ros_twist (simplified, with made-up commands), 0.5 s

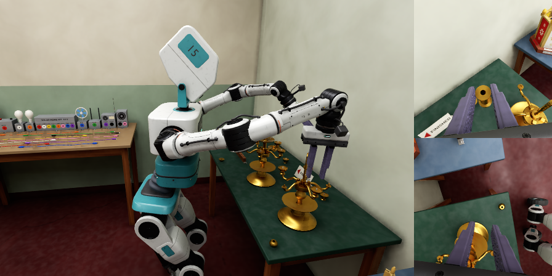R 569 -311 356, 0 8 -100, -99 11 1, 32. L 678 43 402, 67 -21 -71, -30 -95 0, 29. Base. Camera 236 -1053 741, -5 94 -34, 100 6 2

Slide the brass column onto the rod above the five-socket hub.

right_twist: {linear: {x: 0.000, y: 0.000, z: 0.000}, angular: {x: 0.00, y: 0.00, z: 0.00}}
right_gripper: {position: 0.032}
left_twist: {linear: {x: -0.059, y: -0.224, z: 0.025}, angular: {x: 0.00, y: -0.01, z: -0.13}}
left_gripper: {position: 0.000}
cmd_vel: {linear: {x: 0.000, y: 0.000}, angular: {z: 0.000}}
